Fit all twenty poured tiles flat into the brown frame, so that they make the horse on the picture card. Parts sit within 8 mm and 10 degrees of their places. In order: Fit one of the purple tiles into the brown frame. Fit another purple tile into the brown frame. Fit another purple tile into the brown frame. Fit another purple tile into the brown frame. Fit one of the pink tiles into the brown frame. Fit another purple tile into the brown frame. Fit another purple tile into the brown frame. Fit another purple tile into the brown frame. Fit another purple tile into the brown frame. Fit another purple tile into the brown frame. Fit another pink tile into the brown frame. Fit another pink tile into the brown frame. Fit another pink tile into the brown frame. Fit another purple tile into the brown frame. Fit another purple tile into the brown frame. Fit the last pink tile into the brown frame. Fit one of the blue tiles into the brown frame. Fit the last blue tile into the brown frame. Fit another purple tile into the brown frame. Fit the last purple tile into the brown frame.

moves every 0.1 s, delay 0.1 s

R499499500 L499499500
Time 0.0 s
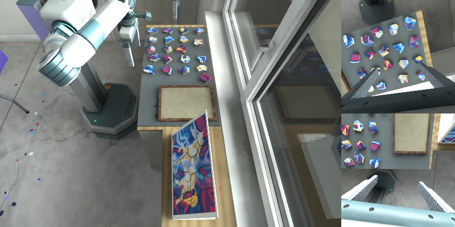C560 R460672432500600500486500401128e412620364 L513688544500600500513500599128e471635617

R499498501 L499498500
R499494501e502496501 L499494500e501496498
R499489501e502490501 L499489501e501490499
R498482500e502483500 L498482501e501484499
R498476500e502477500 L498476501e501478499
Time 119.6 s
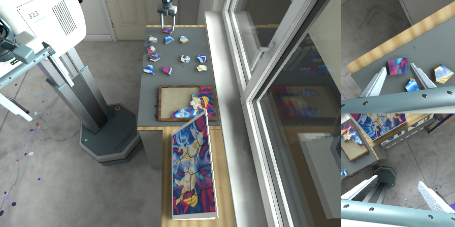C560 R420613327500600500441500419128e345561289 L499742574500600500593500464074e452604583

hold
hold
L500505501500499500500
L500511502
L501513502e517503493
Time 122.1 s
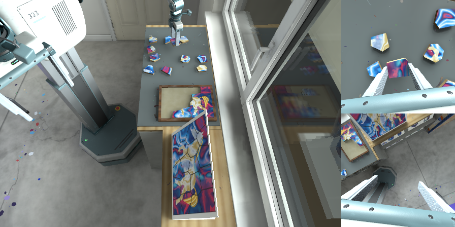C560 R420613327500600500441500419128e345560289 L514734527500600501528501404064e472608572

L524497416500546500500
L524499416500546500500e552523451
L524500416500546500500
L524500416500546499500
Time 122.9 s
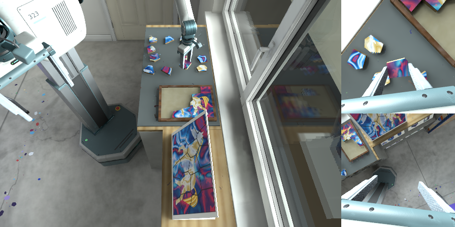C560 R420613327500600500441500419128e345560289 L530735473500600500433500426064e503622541

L523503417499546500500e533511423
L523504421500543499500
L520505429500539499500
L515506446500530499500
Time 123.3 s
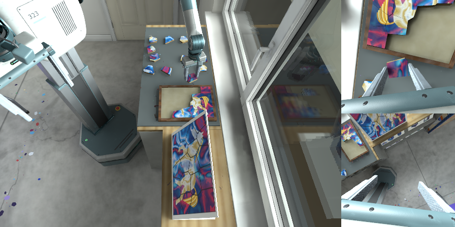C560 R420613326500600500441500419128e345560289 L538737444499600500404499474064e515627512

L509508464499521499500
L504506481
hold
hold
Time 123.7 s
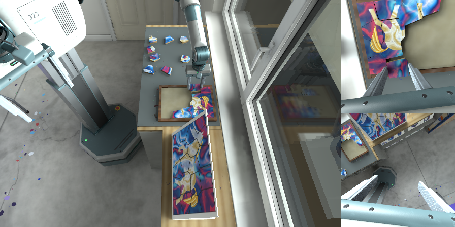C560 R420613326500600500441500419128e345560289 L541739432500600500400500496064e517630503

hold
hold
hold
hold
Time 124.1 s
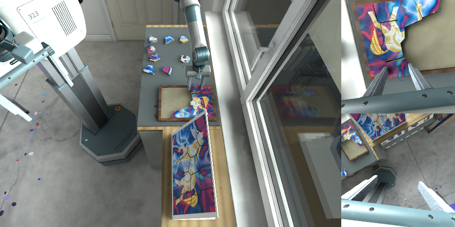C560 R420613327500600500441500419128e345560289 L541739432500600499400500497064e517630502

L499499501501500500500
hold
L500499501
hold
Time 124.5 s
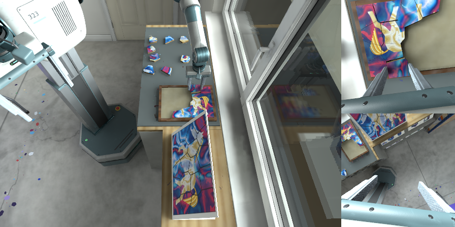C560 R420613326500600500441500419128e345560289 L541739432500600500400500497064e517630502

hold
hold
L500501500
L500504500
L500505500
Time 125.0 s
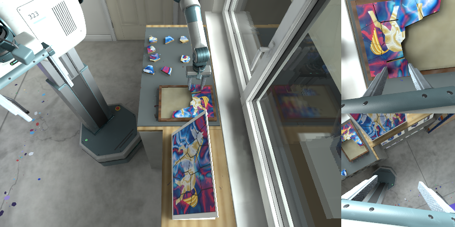C560 R420613326500600500441500419128e345560289 L542740432500600500400500497064e517630502

L500506500
L500505500
L500504500
L500503500
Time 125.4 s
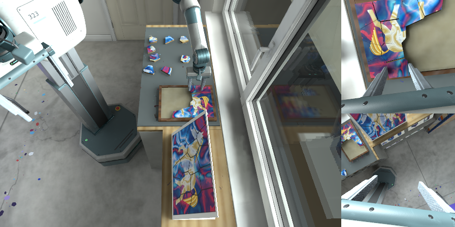C560 R420613326500600500441500419128e345560289 L542742432500600500400500497064e517631501

hold
hold
L499500500
hold
hold
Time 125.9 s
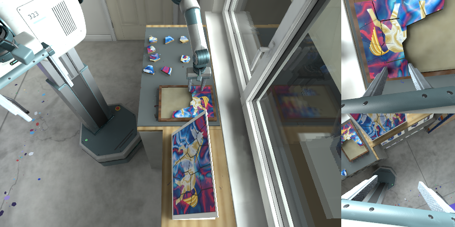C560 R420613327500600500441500419128e345560289 L542743432500600500400500497064e517632501

L499500499
hold
L499500498
L499500498499501500510
L499500499499501500508
hold
L499500500500500501500
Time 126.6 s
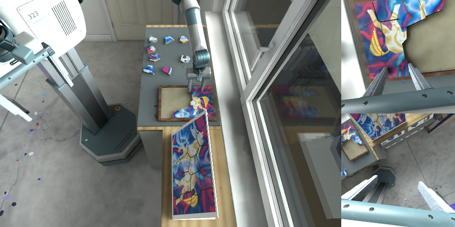C560 R420613326500600500441500419128e345560289 L542743431501600500400501497064e517632500

hold
hold
L499499501
L499493503
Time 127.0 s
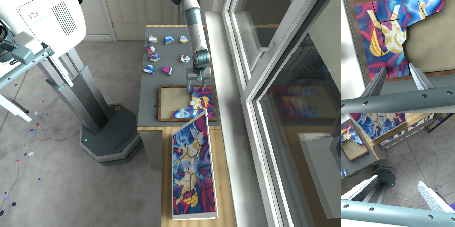C560 R420613326500600500441500419128e345560289 L542743431500600500400500497071e517632500

L498487508
L496481524500498500500
L493480543500495500500
L491483563500493500500
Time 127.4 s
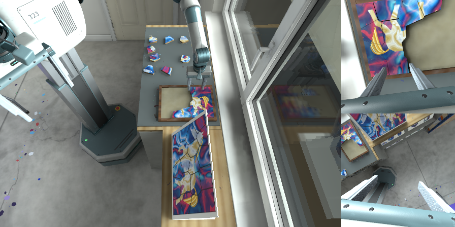C560 R420613326500600500441500419128e345560289 L542740433500600500400500497072e516630503

L489488575500492500497
L488491582500491500500e477484566
L488493584500491500496e473484565
L488493584500491500500
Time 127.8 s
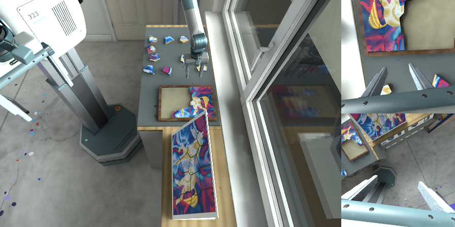C560 R420613327500600500441500419128e345560289 L540736455501600500401501489069e511625523

L487494584500491501500
L487495585500491501500
L487497585500491501500
L487499585500491500500
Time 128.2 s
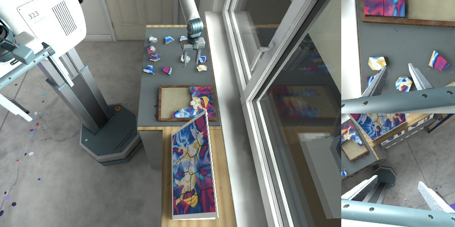C560 R420613327500600500441500419128e345560289 L536734485500600500403500478067e497619549

L487501585501491500500
L488503584501491500500
L487504584500491500500
L487505584500491500500
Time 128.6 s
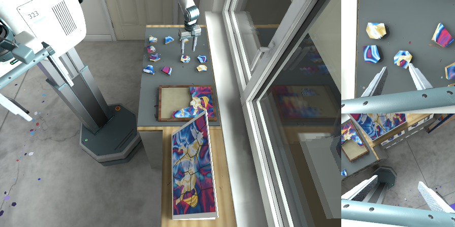C560 R420613327500600500441500419128e345560289 L533735512500600500405500468067e485614563

L488505584500491500500
L489507579501492500500
L490510571501492499500
L492513552
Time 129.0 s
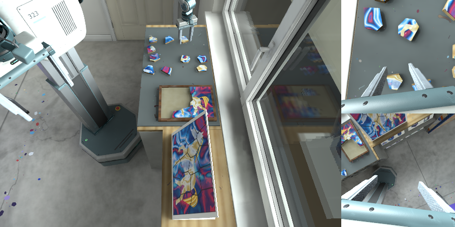C560 R420613327500600500441500419128e345560289 L530737538500600500409499459067e476610570

L494514533500496499500
L497510516
hold
hold
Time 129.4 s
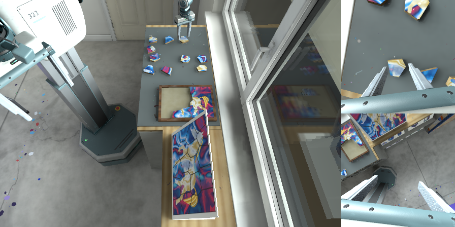C560 R420613327500600500441500419128e345561289 L528741549500600500411500455067e475610571

hold
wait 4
L499499499
hold
hold
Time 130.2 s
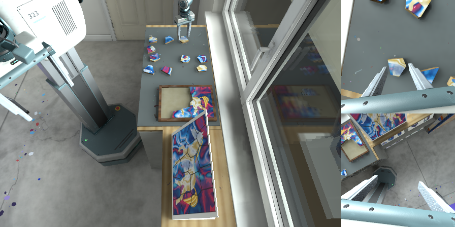C560 R420613327500600500441500419128e345560289 L528742549500600500411500455067e475610571

L499505499
L500510500
L500512500
L500510500
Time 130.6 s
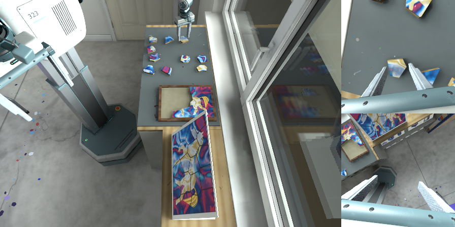C560 R420613327500600500441500419128e345560289 L528744549500600500411500455067e477612569

hold
L499502500500500500460
L499500500500500500460
L499499500500500500460
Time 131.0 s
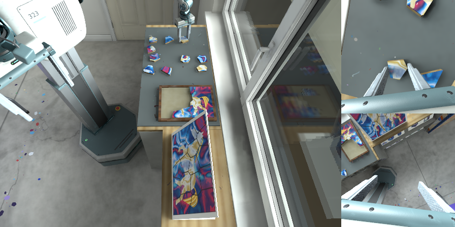C560 R420613327500600500441500419128e345560289 L529746549500600500411500455057e478612569

L499499500500500500490
L499498500501500500490
L499492499501500500490
L499485495500501500500
L498476481500506500500
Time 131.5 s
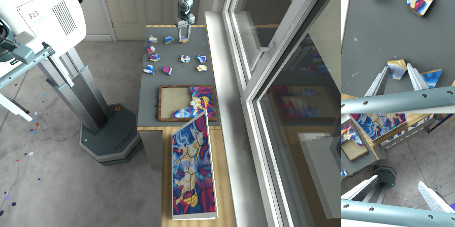C560 R420613327500600500441500419128e345560289 L529746549500600500411500455057e478612569

L497471464500512500500
L497474445500519500500
L498481430500524500500
L498488421500527500500
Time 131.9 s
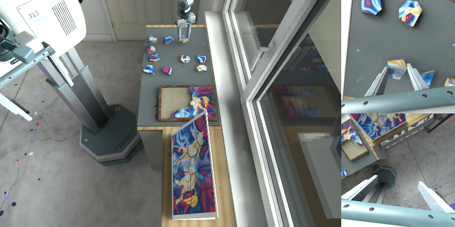C560 R420612327500600500441500419128e345561289 L528737538500600500405500468057e477611569

L498492417500528500500
L497493416500529500500
L497493416499529500500e537513467
L497493416499529500500
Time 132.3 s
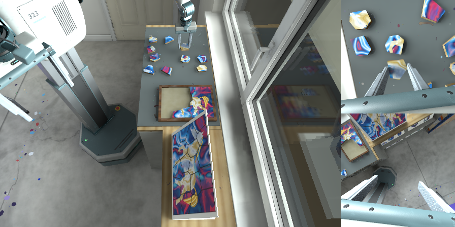C560 R420613327500600500441500419128e345560289 L528735512500600501400500498057e486616562

L497493415499530500500
L497494413500530500500
L497497414500530500500
L497499415500529500500
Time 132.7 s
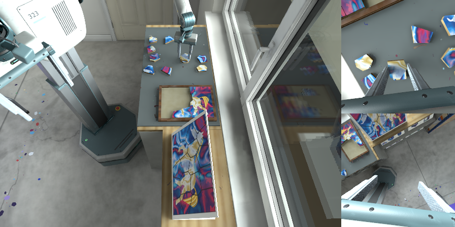C560 R420613327500600500441500419128e345560289 L527734488500600500404500527057e495618551

L497500415500529500500
L497501416500529500500e536513432
L497502415499529499500e533512428
L497503416499529499500e529511426
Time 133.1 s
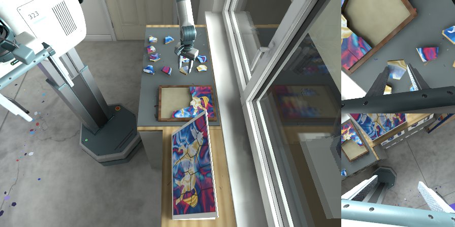C560 R420613327500600500441500419128e345560289 L526734458499600500419499559057e510624526

L497504416499529499500e525511422
L496504416500529500500
L496503417500529500500
L497503421499528499500
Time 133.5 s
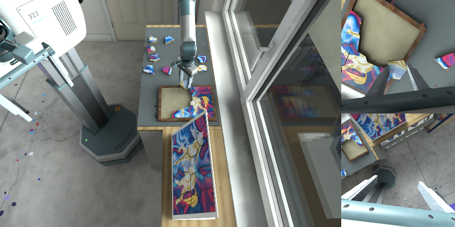C560 R420613326500600500441500419128e345560289 L526736431500600500442499582057e517627502

L497504429499525499500
L498507447499518499500
L498508465499512500500
L498507482
